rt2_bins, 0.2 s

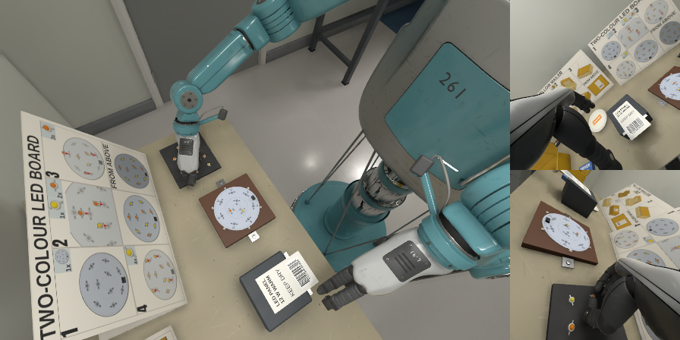R 510 -306 803, 0 0 -100, 62 79 0, 5, tips 18 33 106, 18 61 107, 6 43 74. L 397 100 1047, 0 0 -100, -100 0 0, 96, tips 15 12 123, 21 -106 124, 4 -106 125. Base. Camera 570 44 1484, -27 -36 -89, -85 53 4

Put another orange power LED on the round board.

0 128 128 128 128 128 128 255 128 131 128 129 126 128 128 128 128 128 128 128 128 128 128 0 128 128 128 128 128 128 128 128 128 128 128 128
